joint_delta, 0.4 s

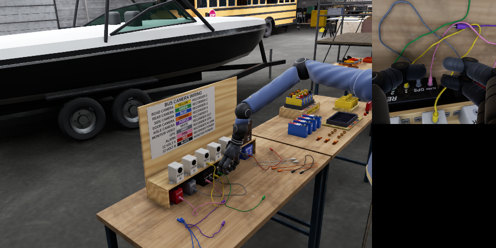R joints 95 59 -119 104 -51 -10 71, 773 -421 133, 26 8 -96, 46 86 20, 22, tips 0 -23 159, 15 22 160, -15 21 160. Torso joints 904. Base. Camera 553 1134 1012, 26 -90 -35, -97 -26 -5

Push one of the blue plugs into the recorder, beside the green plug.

R497383510454460511595501t500500500i500500500m500501500 T501 B500500500
